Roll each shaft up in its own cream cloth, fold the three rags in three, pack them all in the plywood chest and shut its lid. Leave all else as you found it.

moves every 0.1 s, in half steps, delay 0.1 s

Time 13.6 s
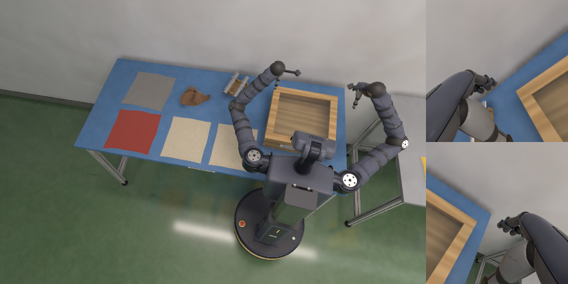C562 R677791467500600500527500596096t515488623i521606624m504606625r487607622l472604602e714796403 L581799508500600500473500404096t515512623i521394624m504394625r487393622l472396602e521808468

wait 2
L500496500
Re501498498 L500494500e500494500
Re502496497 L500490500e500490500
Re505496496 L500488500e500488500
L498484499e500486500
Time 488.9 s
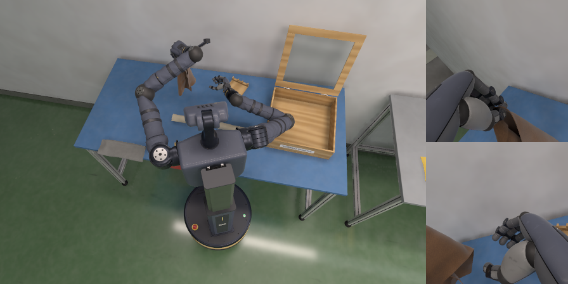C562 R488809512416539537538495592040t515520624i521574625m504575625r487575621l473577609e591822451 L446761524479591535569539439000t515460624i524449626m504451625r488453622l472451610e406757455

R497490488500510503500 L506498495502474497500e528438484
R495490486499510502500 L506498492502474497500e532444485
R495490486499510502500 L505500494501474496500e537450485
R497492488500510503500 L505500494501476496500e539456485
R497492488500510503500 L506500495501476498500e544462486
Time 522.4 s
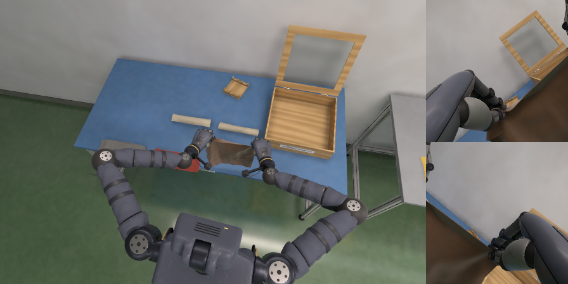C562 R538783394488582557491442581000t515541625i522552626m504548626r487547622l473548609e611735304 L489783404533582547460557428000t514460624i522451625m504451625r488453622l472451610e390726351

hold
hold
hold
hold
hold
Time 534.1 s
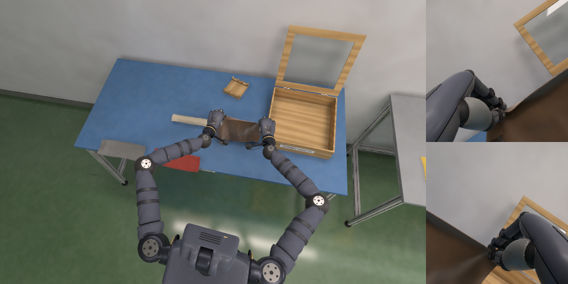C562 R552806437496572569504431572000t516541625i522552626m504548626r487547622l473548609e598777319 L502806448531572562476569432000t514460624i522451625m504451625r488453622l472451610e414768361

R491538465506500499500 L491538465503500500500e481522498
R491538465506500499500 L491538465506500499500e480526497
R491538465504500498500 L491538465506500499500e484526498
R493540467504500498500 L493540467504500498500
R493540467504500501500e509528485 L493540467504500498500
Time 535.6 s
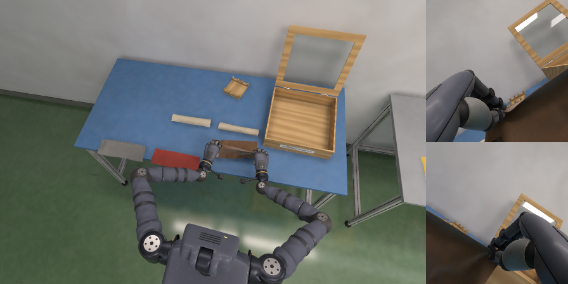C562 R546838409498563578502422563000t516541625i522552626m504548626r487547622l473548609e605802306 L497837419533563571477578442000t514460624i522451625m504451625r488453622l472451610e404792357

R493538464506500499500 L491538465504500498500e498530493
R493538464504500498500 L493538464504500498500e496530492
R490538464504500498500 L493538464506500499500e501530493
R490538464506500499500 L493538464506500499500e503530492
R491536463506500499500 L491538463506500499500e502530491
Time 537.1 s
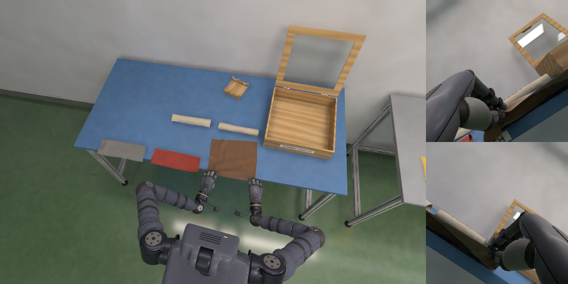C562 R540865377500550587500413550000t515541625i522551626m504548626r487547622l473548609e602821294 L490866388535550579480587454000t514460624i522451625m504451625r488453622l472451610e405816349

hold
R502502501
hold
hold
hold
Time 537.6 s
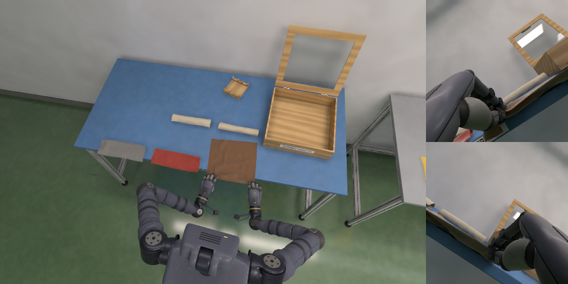C562 R539867375500550586500414550000t515541625i522551626m504548626r487547622l473548609e602822294 L490867385535550579480587454000t514460624i522451625m504451625r488453622l472451610e405816349

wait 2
Lt503484494i498509496m501503498r500499500l500499500
Lt502494497i499498500m501497499r499493500l499494500
Lt502505499i500491500m500489500r500490500l499487501
Lt502508500i500487500m500488500r500488500l499487500
Lt502509501i500487499m500489501r500490500l501490500
Li500492500m500495501l501495499
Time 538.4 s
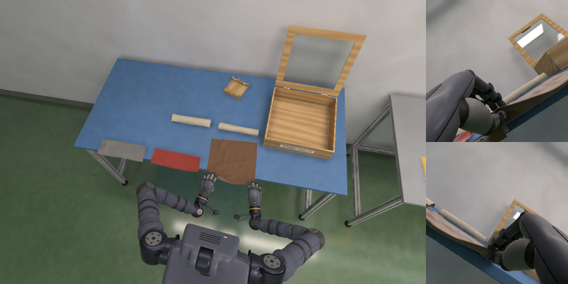C562 R539867375500550586500414550000t515541625i522551626m504548626r487547622l473548609e602822294 L490867386535550579480587454013t515467624i521440625m504439625r487440622l471438610e405816349

Lt500502500i500498500m500499500
hold
Li500501500
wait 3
L492500504500498500500
L484498508500494500500
R498500499 L483496509500492500500
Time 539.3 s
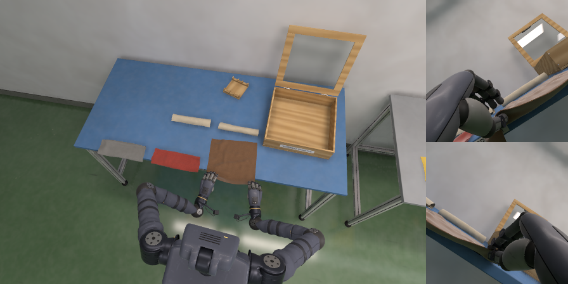C562 R540867375500550586500414550000t515541625i522551626m504548626r487547622l473548609e602822294 L489867386534550580481587454016t515469624i521438625m504437625r487437622l472435609e404816349

L483496509500492500500
L481498505500494500500
L479500501
L478498498
L478498498
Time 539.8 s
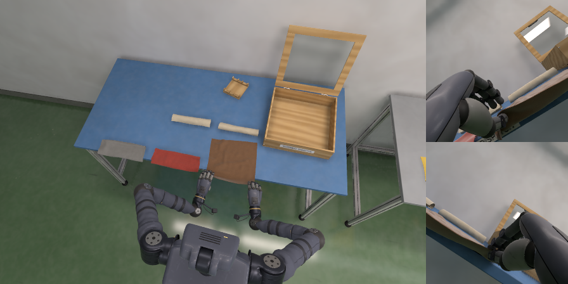C562 R539867375500550586500414550000t515541625i522551626m504548626r487547622l473548609e602822294 L483866388529550581483587453016t515469624i521438625m504437625r487437622l472435609e401815347

L480498497e487492500
L480500497e490492500
L488500499
hold
hold
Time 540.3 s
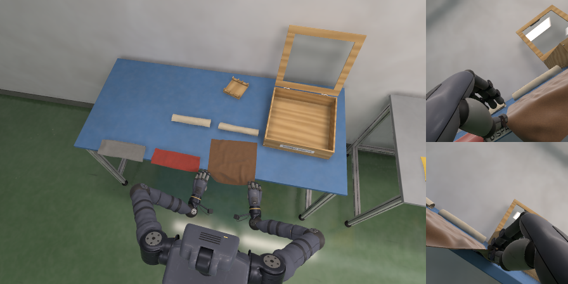C562 R539867375500550586500414550000t515541625i522551626m504548626r487547622l473548609e602822294 L479866387530550581483587453016t515469624i521438625m504437625r487437622l472435609e398814347

hold
hold
hold
hold
hold
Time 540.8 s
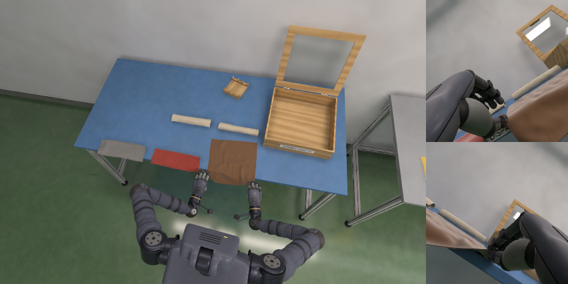C562 R539867375500550586500414550000t515541625i522551626m504548626r487547622l473548609e602822294 L479866387530550581483587453016t515469624i521438625m504437625r487437622l472435609e398814347

hold
L504476508486498505500t500496500i500504500m500504500r500504500l500504500
L508456519472498506500
L512452530468500508500t500499500i500501500m499500500
L515464537468502508500t500495499i500503499m500501500e488440519
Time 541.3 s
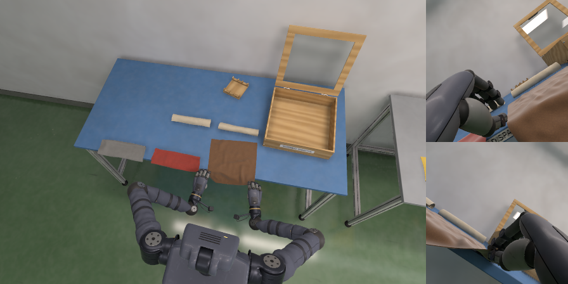C562 R539867375500550586500414550000t515541625i522551626m504548626r487547622l473548609e602822294 L480861390527561574481579442010t515466624i521441625m504441625r487441622l472439609e394806349

L518480549471502508500t500499500i500501500m500501500e500446520
L519494560474502508500t500495499i500503500e509458517
L519500563475502509500t501491497i500505499m500503499e516464518
L518500565477502510500t500502501i500499500m501500500e521464519
L519498563477502507500t500504501m500500501e525462520
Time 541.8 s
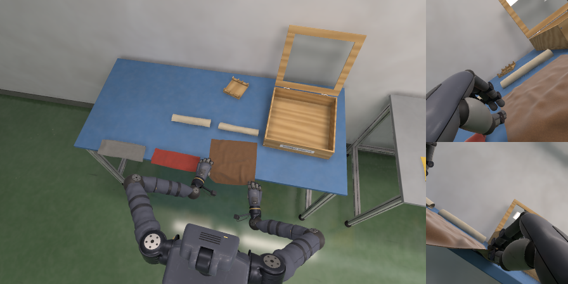C562 R539867375500550586500414550000t515541625i522551626m504548626r487547622l473548609e602822294 L484858404523580555475560424000t516459622i521445625m504442625r487441622l472439609e397794354

L519500563477502507500m500499501e528462519
L518502565477502510500t500502501e535464520
L518500565477500510500e541464519
L519500563475500509500e552462521
L519502563477502507500e556462519
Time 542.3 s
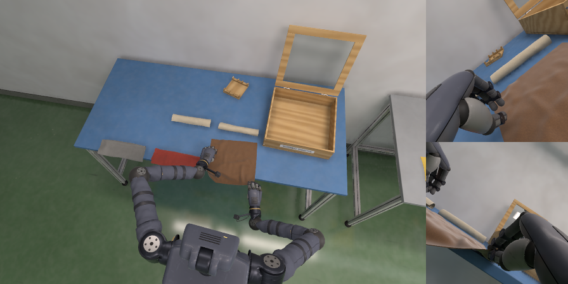C562 R539867375500550586500414550000t515541625i522551626m504548626r487547622l473548609e602822294 L489859421517592535470539413008t515465625i521441625m504442626r487441622l472439609e408784360

L519508560479502507500e563472516
L517518554484500505500e566486513
L514534544490500503500
L509546530
L505534514
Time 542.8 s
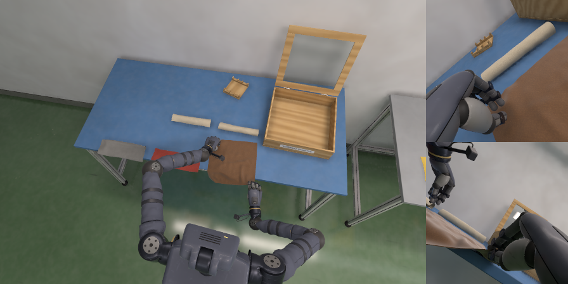C562 R539867375500550586500414550000t515541625i522551626m504548626r487547622l473548609e602822294 L493865435513597520467524409008t515465625i521441625m504442626r487441622l472439609e423783363

hold
L498500499
hold
hold
hold
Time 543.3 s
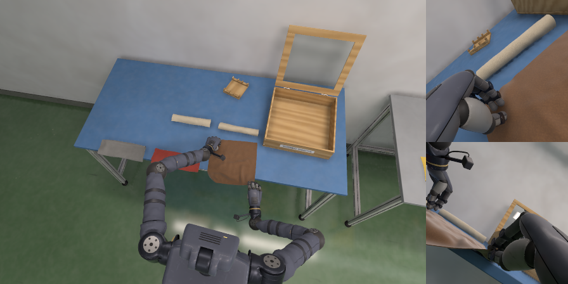C562 R539867375500550586500414550000t515541625i522551626m504548626r487547622l473548609e602822294 L493868436513597521467524409008t515465625i521441625m504442626r487441622l472439609e424785363

hold
L500500500
L500504500
L502506501
L502504501
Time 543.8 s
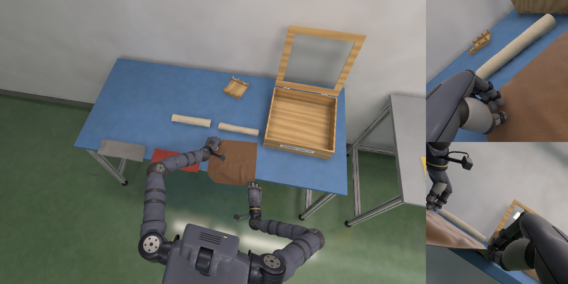C562 R539867375500550586500414550000t515541625i522551626m504548626r487547622l473548609e602822294 L493869436513597521467524409008t515465625i521441625m504442626r487441622l472439609e424786363

L502504501
L500504500
L500504500
L500506500
hold
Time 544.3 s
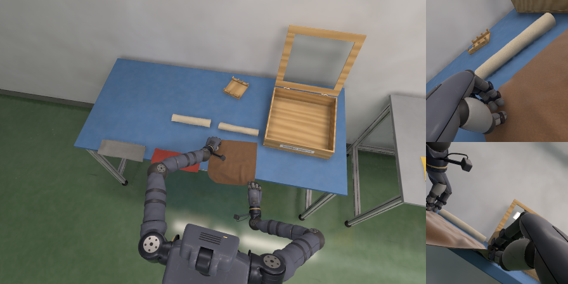C562 R539867375500550587500413550000t515541625i522551626m504548626r487547622l473548609e602822294 L494870437513597521467524409007t515464624i521441625m504442626r487441622l472439609e425787363

hold
L499506502t500502500
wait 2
Lt499503500
hold
R502500504 L502506504t499503501
R503500510 L505504514500502500500
R502500514500502500500 L507504521t500499500i500501500m500502499r500506500l500506500
R502500514500504500500 L510506523500504500500t501494498i500504499m500503499
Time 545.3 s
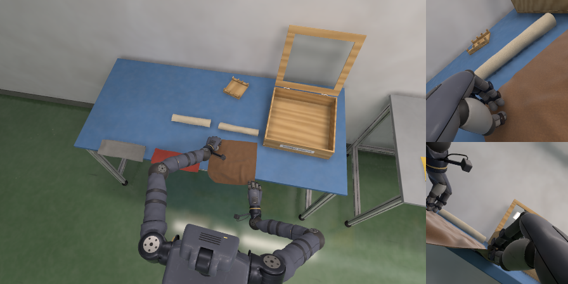C562 R540867376500550587500413550000t515541625i522551626m504548626r487547622l473548609e602822294 L494869439514597521467524409008t515465624i521441625m504442626r487441622l472439609e428787363

R503500515500504500500 L511506521t500500501i500501500m500500499r500499500l501499500e523514500
R502500514 L510504520502502501500t500503501i500499500m500499500e521514499
R502500514502504501500 L508502522502502501500e522512497
R502500514 L508504522500504500500t500505501l500498500e528512499
R502500514500504500500 L508506522t500504501e530510498
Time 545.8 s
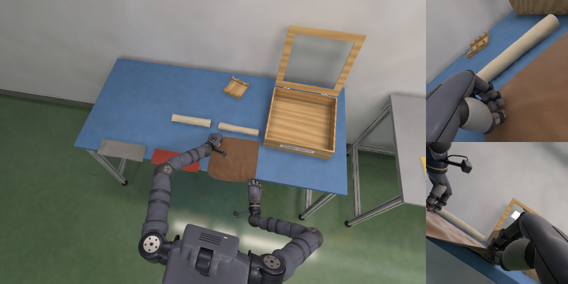C562 R540867380503550587502413550000t516541625i522551626m504548626r487547622l473548609e600823296 L497870444514597521464524410006t515463624i521442625m504442625r487441622l473440609e434789363

R505500514 L510506523500504500500t499504501e534510496
R505500514500502500500 L510506523e534520496
R503500515500502500500 L510506523499504502500t499504501e533524493
R500500513 L506506518500502500500e526520495
R499502507500502500500 L504506511e514512495
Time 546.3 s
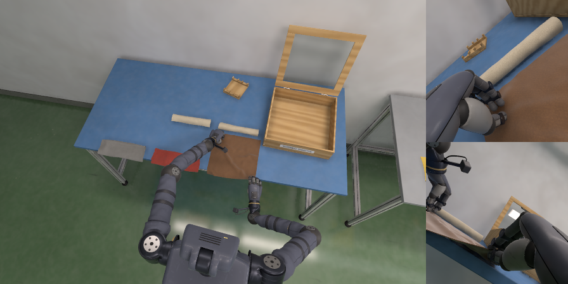C562 R541867383505550587503413550000t516541625i522551626m504548626r487547622l473548609e599823297 L499869450515597519461524411008t515465624i521442625m504442625r487441622l473439609e442792362

hold
Lt500502501
hold
R502500501
hold
Lt500501500
R500502503
hold
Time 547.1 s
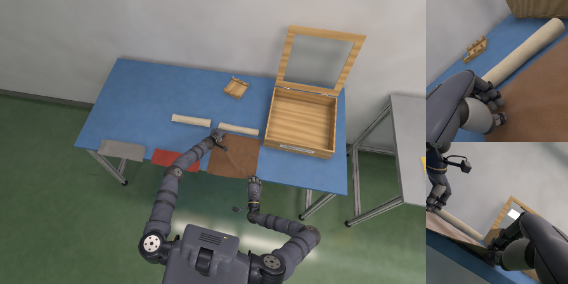C562 R541867384506550587503413549000t516541625i522551626m504548626r487547622l473548609e599823298 L500869451515597520461524411008t515465625i521442625m504442625r487441622l473439609e442793361

hold
hold
L496488489t500511500i500491500m500491500r500491500l500492500
L492470478502500501500t500521500i500485500m500486500r500485500l499485500e453460512
L486464472503500500500t500517499m500486500e430474509
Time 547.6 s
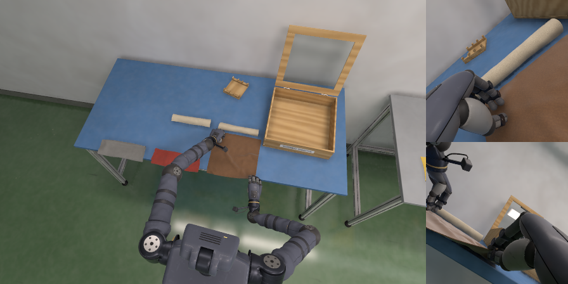C562 R541867384505550587503413550000t516541625i522551626m504548626r487547622l473548609e599823298 L499867449514597520461524411025t515474625i521434625m504435625r487434622l472432609e438788363

L485476461507498498500t500507499r500492500l500492500e420498501
L484486455511498496500t500499500e420520496
L484490455513498493500e420538489
L479494446515498494500
L475494435518496494500
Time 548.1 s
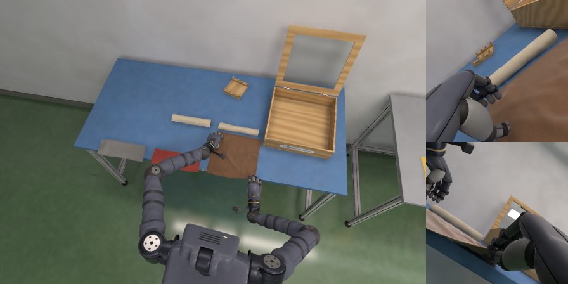C562 R541867384505550587503413550000t516541625i522551626m504548626r487547622l473548609e598823298 L495862437518594531465535413039t515481624i521427625m504427625r487426622l472424609e415794360

R501498498 L472494428519496492500
L472496425519496492500e432536470
L474496426521496493500
L474498426519496495500
L474498426518496494500
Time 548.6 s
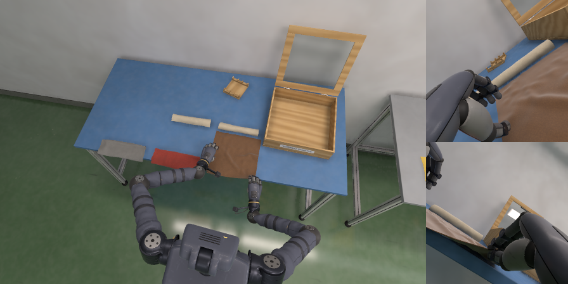C562 R541867384505550587503413550000t516541625i522551626m504548626r487547622l473548609e599823298 L488859417522584549472553420039t515480624i521427625m504427625r487426622l472424609e398804351

L474500426518496494500e461526469
L474500426518496494500e466524471
L475504428519496495500e471528469
L477522429523498493500e479540466
L477536432528500494500e487548465
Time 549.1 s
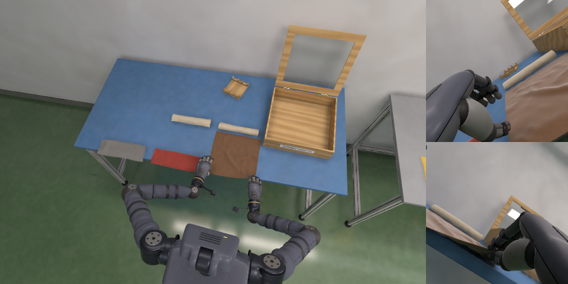C562 R541867384505550587503413550000t516541625i522551626m504548626r487547622l473548609e599823298 L482859398526572565479570432039t515480624i521427625m504427625r487426622l472424609e389812342

L479548436529500495500e497552465
L481556442531500493500e509552469
L489566461526500495500
L498570483521502496500
L501546496511502499500
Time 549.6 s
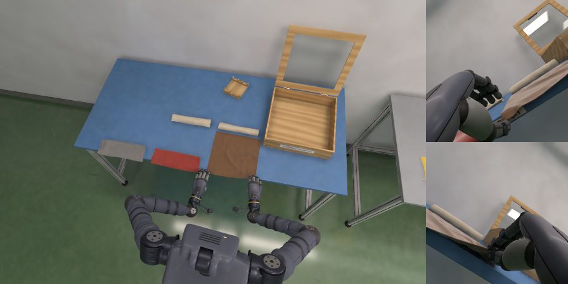C562 R541867384506550587503413550000t516541625i522551626m504548626r487547622l473548609e599823298 L478871387529553580483585450039t515480624i521427625m504427625r487426622l472424609e391823336

L500518500
hold
hold
L503498510500498500500
L506498522
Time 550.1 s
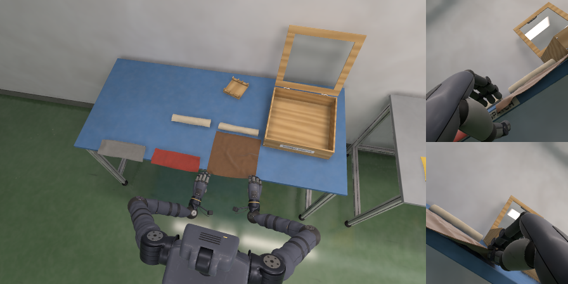C562 R541867384506550587503413550000t516541625i522551626m504548626r487547622l473548609e599823298 L478875388529550582483587453039t515480624i521427625m504427625r487426622l472424609e394827335

L506498528
L508498526
L508496526e510494513
L506496525e510492513
L506496525
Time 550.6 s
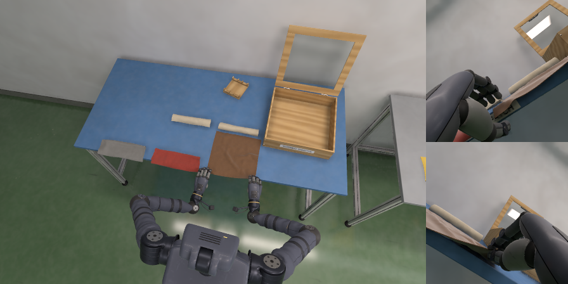C562 R541867384506550587503413550000t516541625i522551626m504548626r487547622l473548609e599823298 L480874395529550582483587453039t515480624i521427625m504427625r487426622l472424609e396826337

L506494525
L505486516
L502478507
L499474502
L500474500
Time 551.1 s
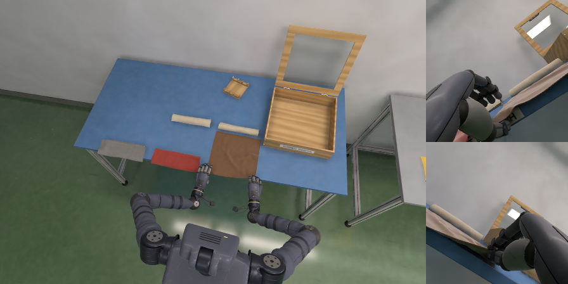C562 R541867384506550587503413550000t516541625i522551626m504548626r487547622l473548609e599823298 L481870399529550582483587453039t515480624i521427625m504427625r487426622l472424609e396824339

L500484500
L500494500
hold
hold
L498498496t500495500i500503500m500504500r500505500l500504500
L498498493t500494500i500504500r500506500
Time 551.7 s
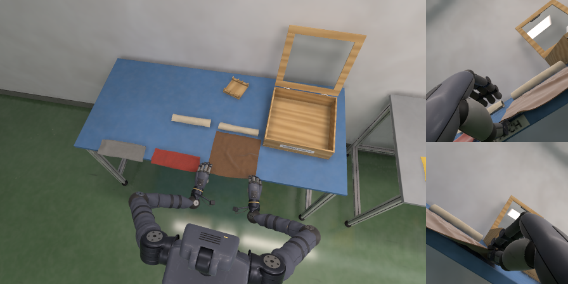C562 R541867384505550587503413550000t516541625i522551626m504548626r487547622l473548609e599823298 L481867399529550582483587453037t515480625i521427625m504427625r487427622l472425609e395823339

L499500494t500494500m500505500r500506500l500504500
R500500500 Lt500495500i500504500m500505500r500506500l500505500
Lt500495500i500504500r500506500l500505500
Lt500496500i500504500m500505500r500506499l500505500
Lt500495500i500504500m500505500r500506499l500506500
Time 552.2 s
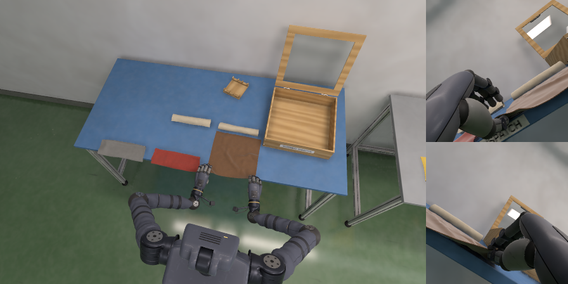C562 R541867384506550587503413550000t516541625i522551626m504548626r487547622l473548609e599823298 L481868398529550582483587453022t515471625i521434625m504435625r487437622l472432609e394823339

Lt500496500i500504500m500505500r500506500l500506500
Lt500495500i500504500m500505500l500506500
Lt500495500i500504500m500505500r501505500l500506500
Lt500495500i500504500m500505500r500506500l500506500
Lt500495500i500504500m500505500r500506500l501506500
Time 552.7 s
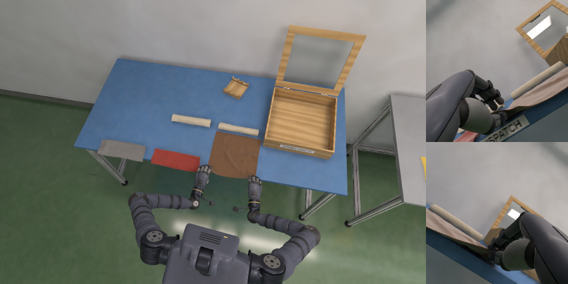C562 R541867384506550587503413550000t516541625i522551626m504548626r487547622l473548609e599823298 L481868398529550582483587453008t515464625i521440625m504443625r488445622l472442610e395823339

Lt500495500i500504500m500505500r500505500l501506500
Lt500495500i500504500m500505500r500506500l500506500
Lt500495500i500504500m500505500l500506500
Lt500494500i500505500m500505500
Li500505500m500505500
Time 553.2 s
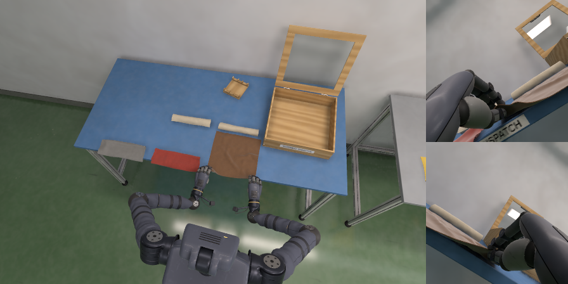C562 R541867384505550587503413550000t516541625i522551626m504548626r487547622l473548609e599823298 L481868398529550582483587453000t516459625i521444626m504449626r487453622l472451610e395823339

Lt499494499i500506499
Lt499497499i500508499
Lt499494498i500506498
Lt500485496i499506498m501505498
Lt501478493i499509497m501506497
Lt502474491i498511496m501507496
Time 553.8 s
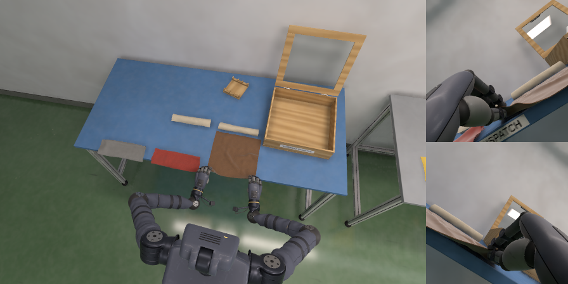C562 R541867384506550587503413550000t516541625i522551626m504548626r487547622l473548609e599823298 L481868398529550582483587453000t515460626i522447626m504451627r487453622l472451610e394823339

hold
Li498512495
hold
R500500497 L498500496t502476491
R496498482e505496496 L492498481
R494498462e509498489 L487496465
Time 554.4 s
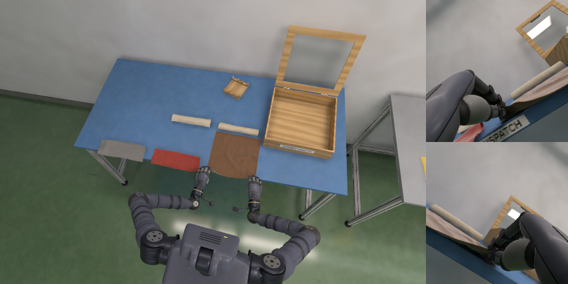C562 R541867383505550587503413550000t516541625i522551626m504548626r487547622l473548609e599823297 L480867397529550582483587453000t515458626i520445626m504451627r487453622l472451610e394823338

R491498453e509502485 L486494456e483498492
R491498453 L486494453e485498491
R492498455 L486494456e484502488
R490498457 L489496456e485504486
R489496456 L489496456e488504486
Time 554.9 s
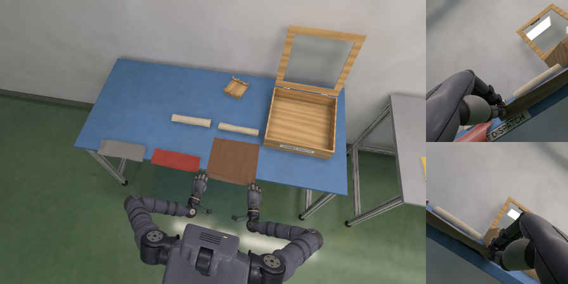C562 R539866370505550587503413550000t516541625i522551626m504548626r487547622l473548609e601824293 L477866384529550582483587453000t515458626i520445626m504451627r487453622l472451610e389823335

R489496456 L490498454e490506487
R490498454 L490498454e490506487
R492498458 L492496458
R494498475 L494498475
hold
